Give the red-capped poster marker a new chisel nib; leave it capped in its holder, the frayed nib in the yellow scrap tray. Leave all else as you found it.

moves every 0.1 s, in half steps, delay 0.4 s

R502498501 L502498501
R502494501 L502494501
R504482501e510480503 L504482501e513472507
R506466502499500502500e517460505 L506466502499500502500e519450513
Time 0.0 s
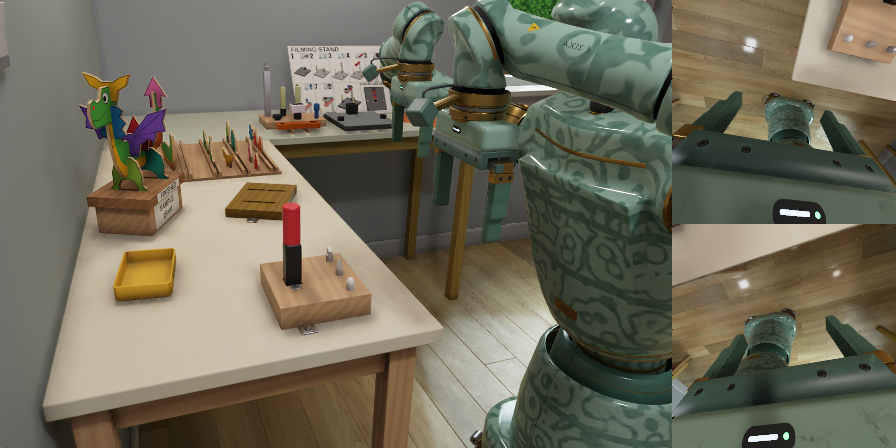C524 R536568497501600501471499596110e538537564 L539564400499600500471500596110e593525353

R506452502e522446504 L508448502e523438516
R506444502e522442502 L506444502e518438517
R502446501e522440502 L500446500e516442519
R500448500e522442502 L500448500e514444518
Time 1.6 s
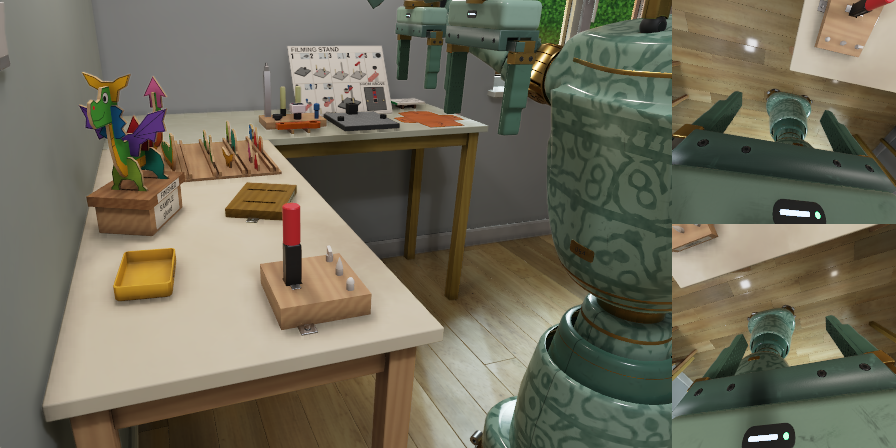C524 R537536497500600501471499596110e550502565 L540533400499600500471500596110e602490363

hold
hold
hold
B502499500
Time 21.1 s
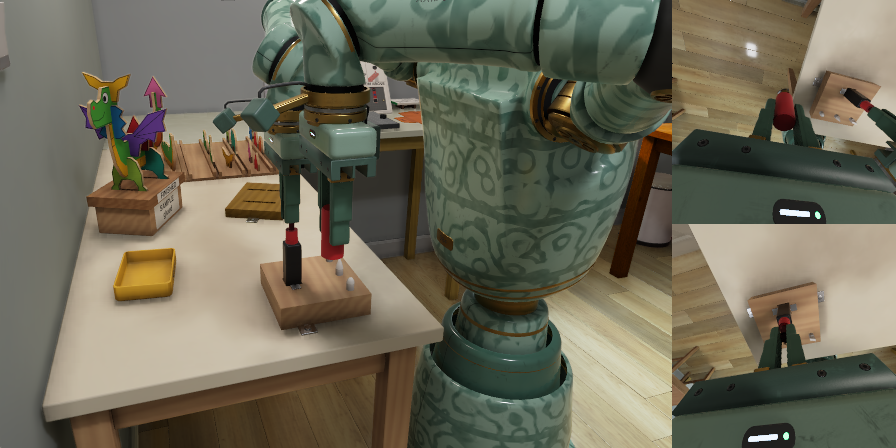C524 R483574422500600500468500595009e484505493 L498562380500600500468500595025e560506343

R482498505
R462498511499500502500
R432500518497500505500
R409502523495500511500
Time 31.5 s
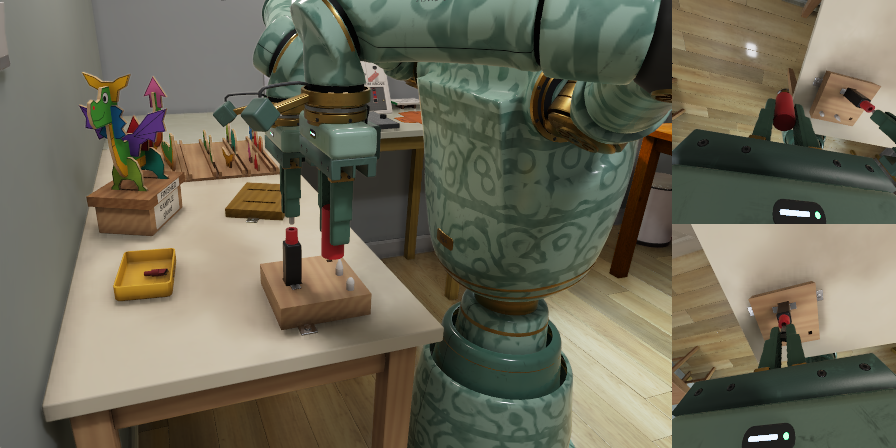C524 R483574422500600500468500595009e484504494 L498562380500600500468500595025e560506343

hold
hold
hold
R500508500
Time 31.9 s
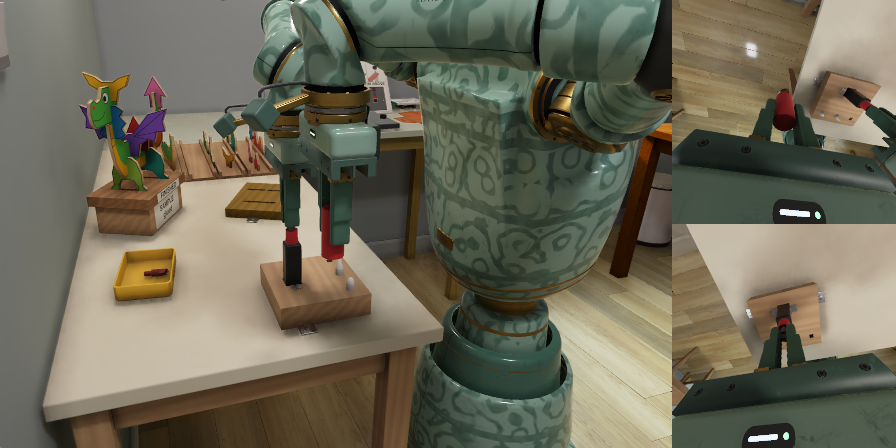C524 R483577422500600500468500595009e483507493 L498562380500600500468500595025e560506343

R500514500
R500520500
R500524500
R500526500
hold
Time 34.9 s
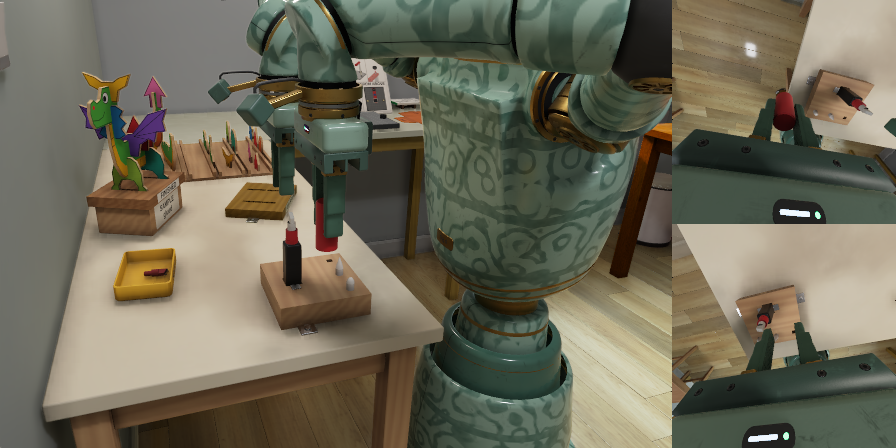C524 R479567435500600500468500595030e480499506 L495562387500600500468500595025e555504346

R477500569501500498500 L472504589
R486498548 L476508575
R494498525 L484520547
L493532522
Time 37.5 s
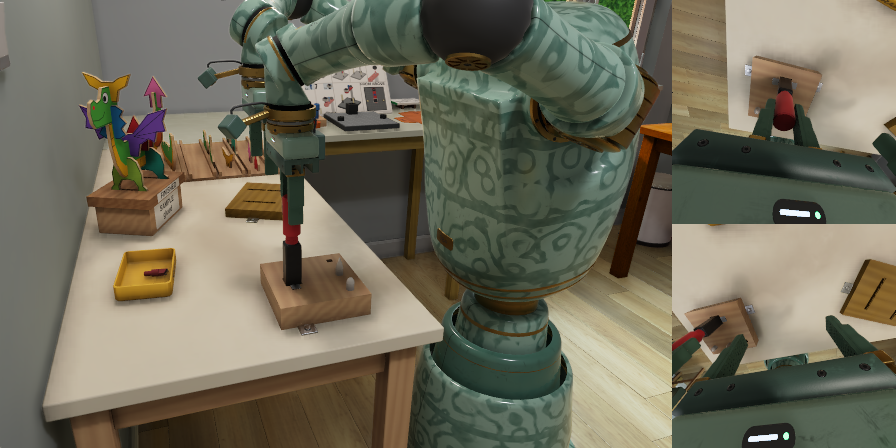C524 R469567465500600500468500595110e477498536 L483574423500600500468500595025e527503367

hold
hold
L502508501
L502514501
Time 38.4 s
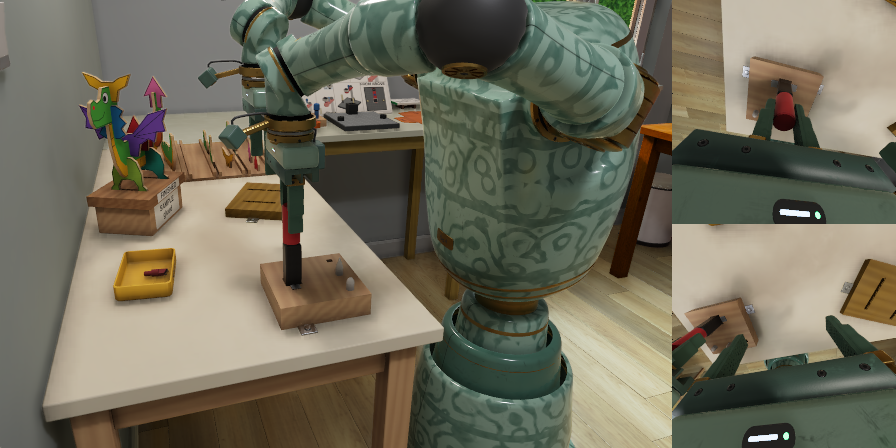C524 R469567465500600500468500595110e477498536 L483578423500600500468500595025e526505367

L501514498
L503506499
L503502499
L502498501
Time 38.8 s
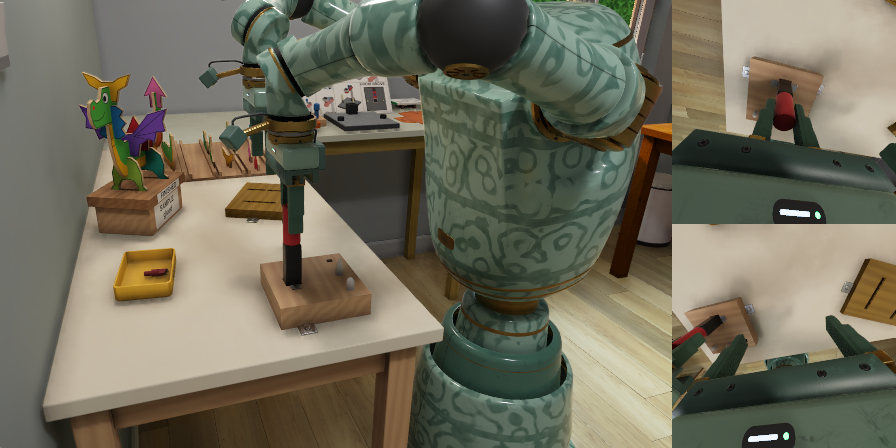C524 R469567465500600500468500595110e477498536 L483578423500600500468500595025e526505367

R502498501
hold
hold
L503498499500500500521
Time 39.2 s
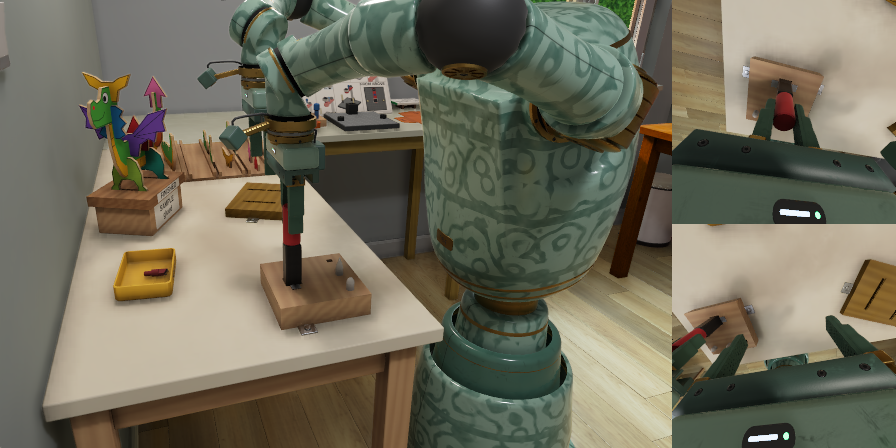C524 R469567465500600500468500595110e477498536 L483578423500600500468500595025e526505367

hold
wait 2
L500490500
L500470500
L502448501500500500540
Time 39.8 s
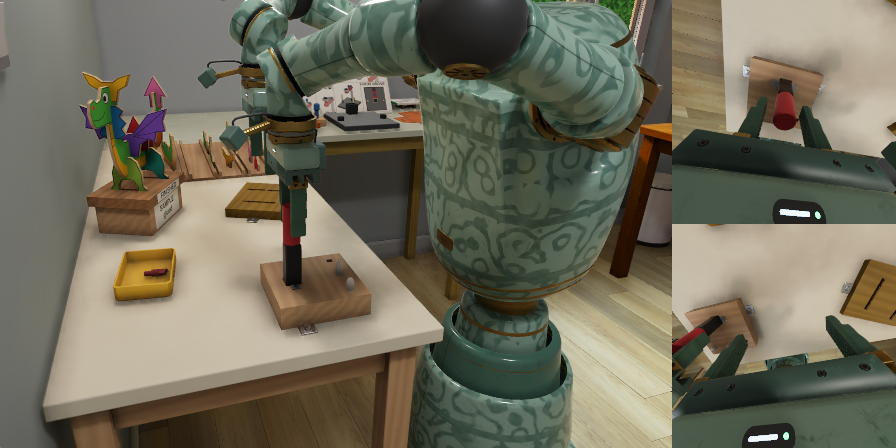C524 R469567465500600500468500595110e477498536 L484578423500600501468499595046e527505367

L506434499500500500540
L523434491500500500540
L551448480500500500531
L567466474
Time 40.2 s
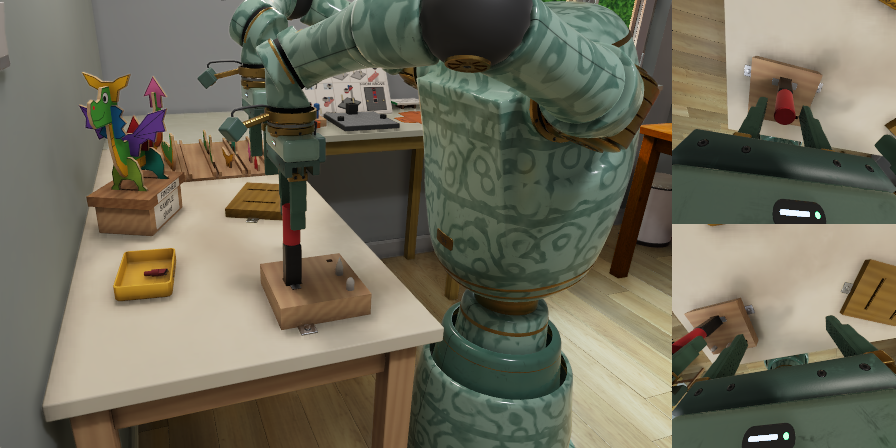C524 R469567465500600500468500595110e477498536 L484573423500600500468500595046e527503367

L563482476
L542492482
L520498491
hold
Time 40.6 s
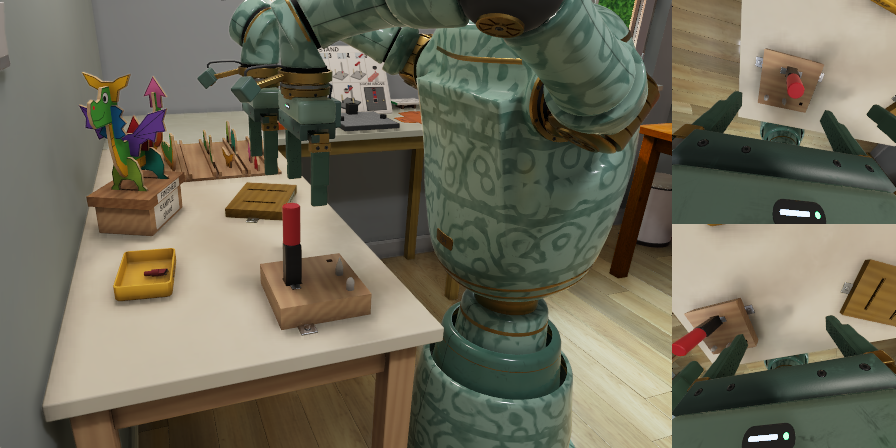C524 R469567465500600500468500595110e477498536 L490561420499600500468499595110e534496364

hold
hold
L502500501
hold
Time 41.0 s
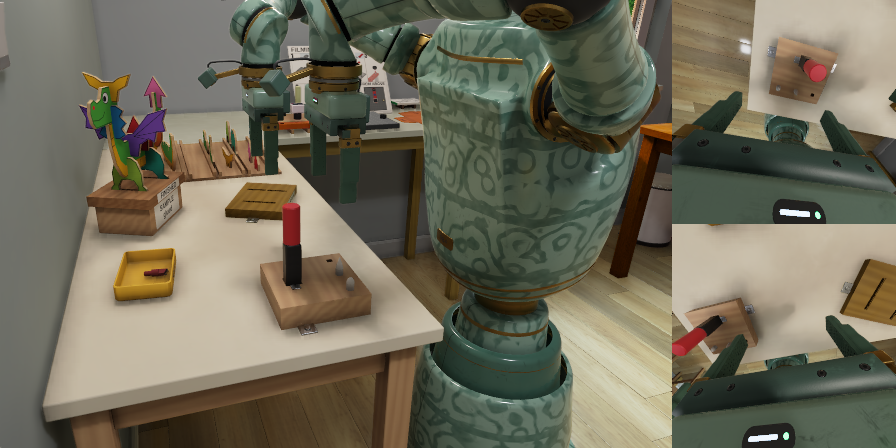C524 R469567465500600500468500595110e477498536 L498560417499600500468499595110e541494359

hold
hold
hold
hold
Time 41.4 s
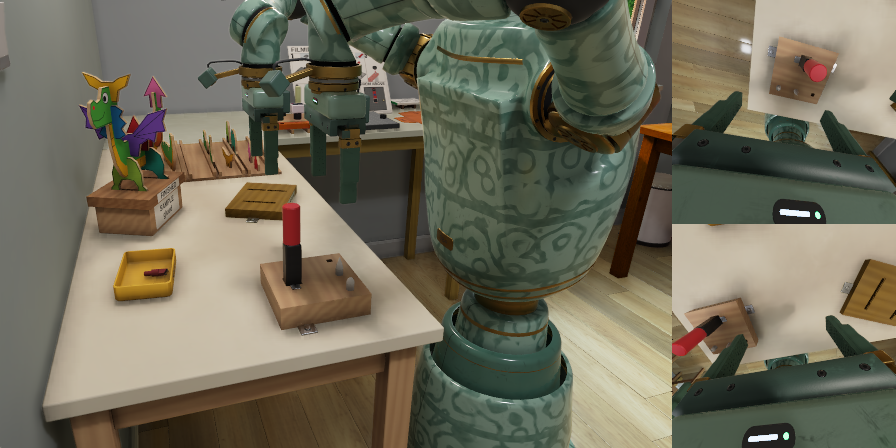C524 R469567465500600500468500595110e477498536 L498560417500600500468500595110e541494359

hold
hold
hold
hold
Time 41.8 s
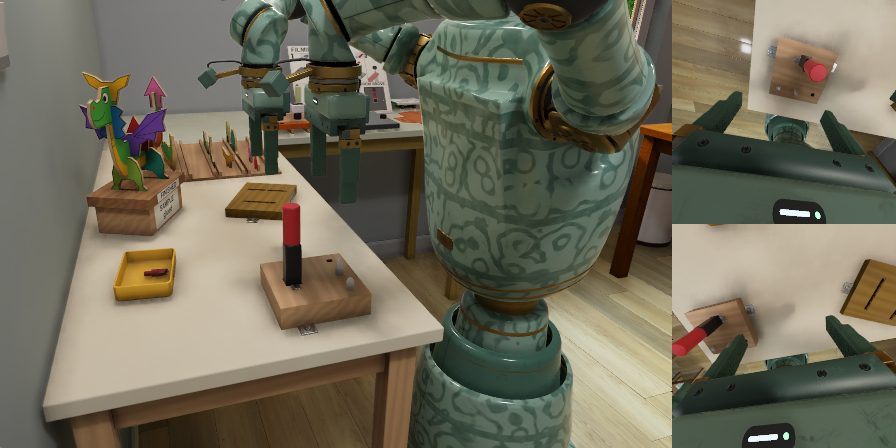C524 R469567465500600500468500595110e477498536 L498560417500600500468500595110e541494359

done
